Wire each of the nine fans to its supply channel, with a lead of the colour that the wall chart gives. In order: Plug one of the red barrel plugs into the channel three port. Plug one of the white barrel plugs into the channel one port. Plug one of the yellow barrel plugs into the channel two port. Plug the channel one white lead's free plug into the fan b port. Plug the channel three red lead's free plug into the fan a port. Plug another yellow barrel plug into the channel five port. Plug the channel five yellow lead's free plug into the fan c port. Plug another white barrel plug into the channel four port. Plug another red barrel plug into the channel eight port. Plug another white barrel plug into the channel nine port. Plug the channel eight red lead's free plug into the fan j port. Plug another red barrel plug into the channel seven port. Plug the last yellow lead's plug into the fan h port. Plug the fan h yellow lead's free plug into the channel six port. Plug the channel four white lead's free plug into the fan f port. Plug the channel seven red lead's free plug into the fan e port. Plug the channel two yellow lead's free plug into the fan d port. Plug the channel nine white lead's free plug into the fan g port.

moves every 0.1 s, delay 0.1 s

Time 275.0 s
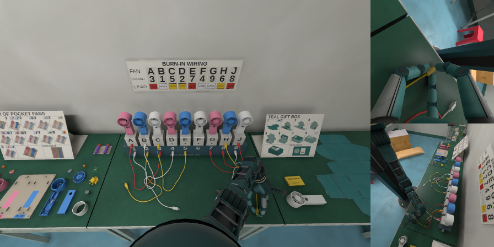C545 R587698301494572431410466472013t500486651i513507651m486508651e536630287 E500546

R500493500t500521487i482490486m527484479
R500486500t500518490i493496497m523486484
R500480500
R500479500i494496497m523486483
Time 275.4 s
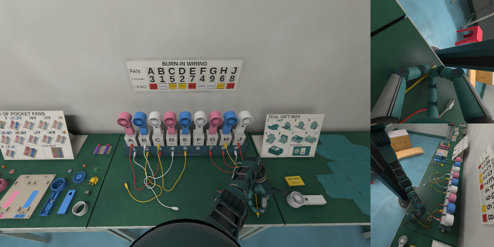C545 R587696300494572431410466472001t500487650i500500643m488507651e535631285 E500546

R500488500
Rt500518489m523485482
R500500500m523485482
Ri495496497m523484482
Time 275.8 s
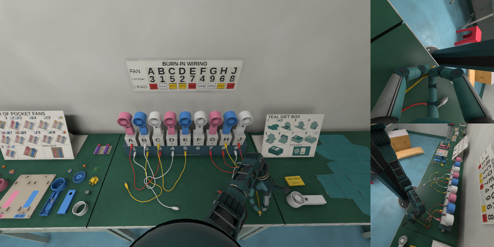C545 R587690301494572431410466472001t500487651i500500643m488507651e534632284 E500546

R498499501501502501500i495496497m522484482
R492497505504507502500m522484482
R486495511507513502500i495496497m522483482
R480494516510519504500t499518489i495496498m522483482
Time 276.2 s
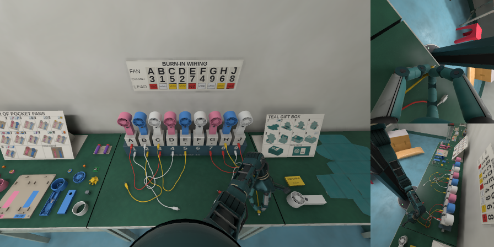C545 R585690301489574433410465475001t500487651i500500644m488507651e534631285 E500546

R476494520513524505500t499518489i496496498m522483482
R474494521514526506500t499520488i494495496m523482480
R472495521513526507500t499523485i491493493m526480476
R471496522512526507500t499525483i488492490m529478472
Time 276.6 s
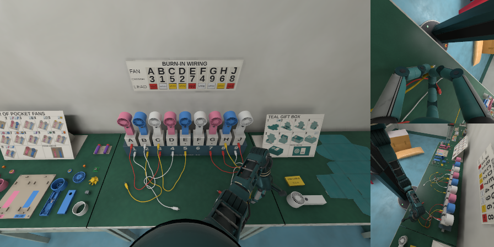C545 R575688310466583455408462499001t500487651i500500644m489507651e536630285 E500546

R472496523512527507500t499526482i487491489m530477471
R473497523512527508500t499526482i487491490m530477471
R473498522512527508500t499526482i487491490m530477470
R473499522511527508500t499526482i488491490m530477470
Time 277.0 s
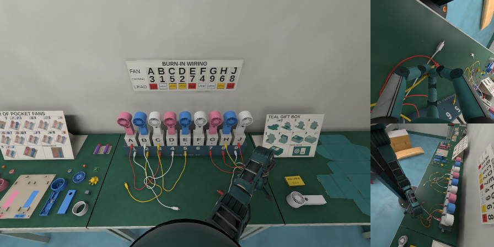C545 R562686321446583488417450525001t500487650i500500644m489506651e535632283 E500546

R473499522511527509500t499526481i488491490m530477470
R474499522510527510500t499527482i488492491m530477470
R474499522509527510500t499527482i488492491m530477470
R474499521507527510500t499527481i489492491m530476469
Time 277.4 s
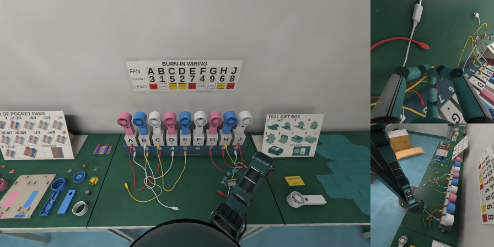C545 R551685331439575524439436546000t500487650i500500644m489506651e531637277 E500546

R475499520505527511500t499527481i489492491m530476469
R476498519503527512500t499527481i489492492m530476469
R476498519501528513500t499527481i489492492m530476469
R478499518499527514500t499527481i490492492m530476469
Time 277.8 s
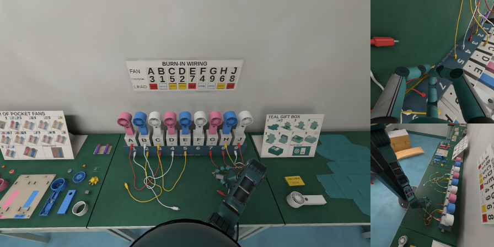C545 R540684341444563553471424559000t500487650i500500644m489506651e525642271 E500546

R479500518497527514500t499527481i490492493m530476469
R481500518496526514500t499526482i491493494m529476470
R482501517495526514500t499521487i498497500m523478478
R484502517495526515500t499522485i497496498m524478476
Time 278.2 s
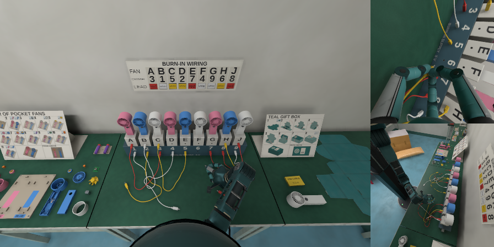C545 R531684349457556571511425565000t500487650i500500644m489506651e519645267 E500546

R485503517494526515500t499520487i501498501m521479479
R486504516494525515500t499523485i497496498m525477476
R486504516494525516500t499520487i501498501m521479479
R488504515494524516500t499523485i497496499m525477476
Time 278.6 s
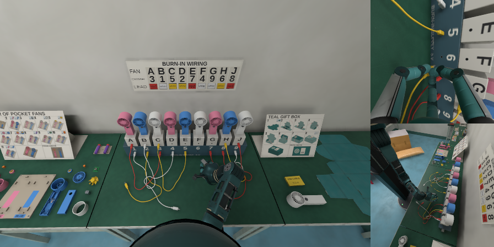C545 R525685357474555580550437559001t500487650i501500644m489506651e514646265 E500546

R489504514494522514500t499522486i499497500m523478477
R491503511495518511500t499522486i499497500m523477477
R494502507497512508500t499521487i501498501m521478479
R498501503499506504500t499521487i501498501m521478479
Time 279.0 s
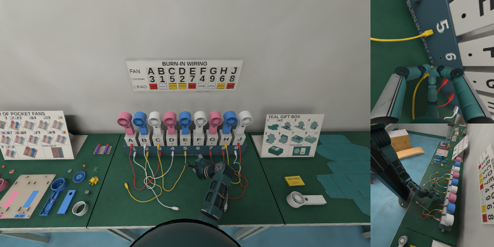C545 R520687363489558581578455543001t500487650i501501645m489506651e511647265 E500546

Rt498521487i501498501m521478479
Rt498521487i500497500m521478479
Rt498521487i500497499m521478479
Rt498521487i499497499m521478479
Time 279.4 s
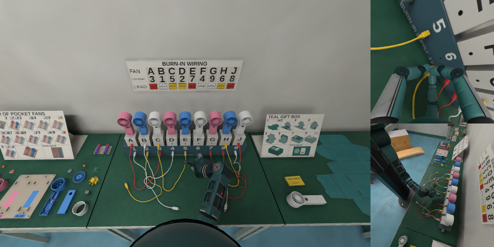C545 R520687364491559581582458539002t500487650i502501646m489506651e511647265 E500546

Rt498521487i499497499m521478479
R500500502501500500500t498521487i499497499m521478479
R500500508504499500500t498521487i500497499m521477479
R500501514506499499500t498521486i500497499m521477479
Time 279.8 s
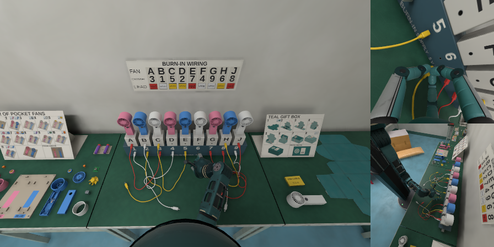C545 R520687364491558581582458539002t500487650i502501646m489506650e511647265 E500546

R500501516505500499500t498521486i500497499m521477479
R499501515503500500500t498521487i500497500m521477479
R500500512t498521487i500497500m521477479
R500500508t498521487i500497500m521477479
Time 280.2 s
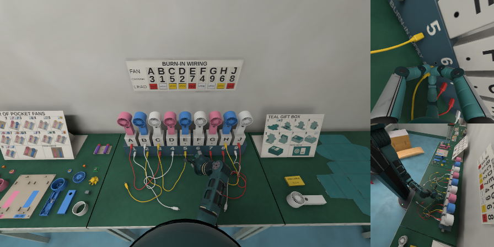C545 R520687370491552585581455537002t500488650i502501646m489506650e512646268 E500546

R500501505t498521487i500497499m521477479
R500502503t498521487i500497499m521477479
R500501506t498523484i496494496m524476475
R500499507t498522486i498495498m523477477
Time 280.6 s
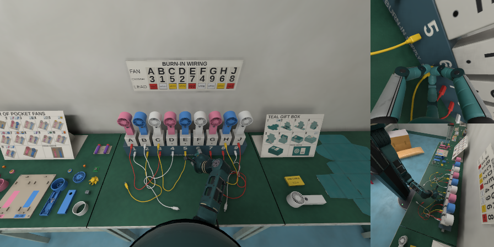C545 R520688373491552585581455537002t500488650i502501646m489506650e513645270 E500546

Rt498523485i490494492m526475474
R499499505t498525483i487493489m529474470
Rt498527482i485492488m530473468
Rt498526482m529474469
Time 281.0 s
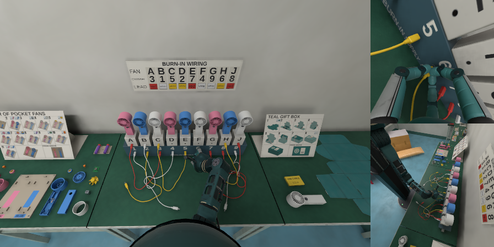C545 R520688374491553584581455537001t500488650i501501645m489507650e513644272 E500546

Rt498525484m528474471
R499500507t498525484m528474471
R499500510t498525483m529474470
R499499512t498526482m529473469
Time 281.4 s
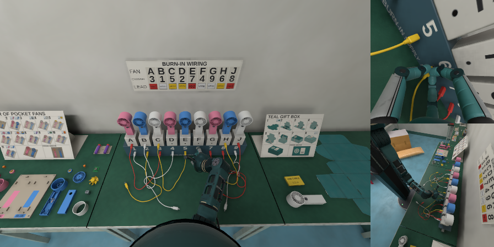C545 R520688374491553584581455537001t500488650i501501645m489507650e513644272 E500546

R499500514t498525483m529474470
Rt498524484m528474471
R500501508i482489483m532482473
R500501504
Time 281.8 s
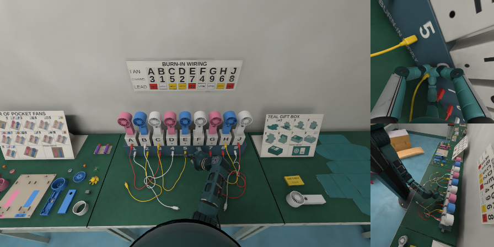C545 R520688376491553584581455537001t500488650i500500644m489507650e514644274 E500546

R500501501
R500501498
R500501496
hold
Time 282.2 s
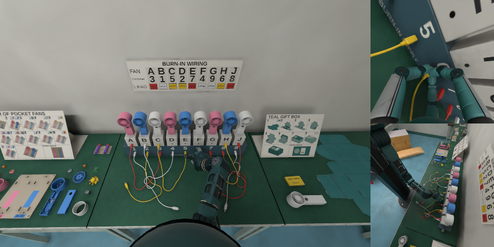C545 R520687375491552585581455536000t500488650i500500644m489507650e513644272 E500546

R500501497t500522486i485491487m529483476
Rt500524484i482490484m532482473
hold
Rt500518489i487493489m524486482
R500501499t500505497i496498497m508496496
